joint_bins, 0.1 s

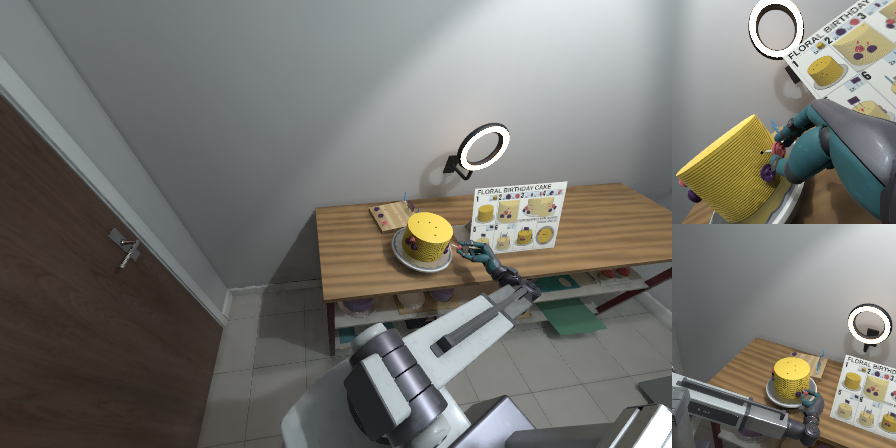R joints 90 71 133 88 -86 -33, 278 -560 970, 82 53 -19, 56 -81 17, 20, tips 15 29 122, 24 62 123, 6 65 123, -8 28 66, -16 30 57. Torso joints 673. Base. Camera 24 131 1655, 62 -33 -71, -47 -88 0

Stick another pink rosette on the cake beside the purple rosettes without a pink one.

128 130 126 125 130 126 14 129 128 128 128 128 128 128 127 127 128 129 127 127 129 127 128 128 128 128
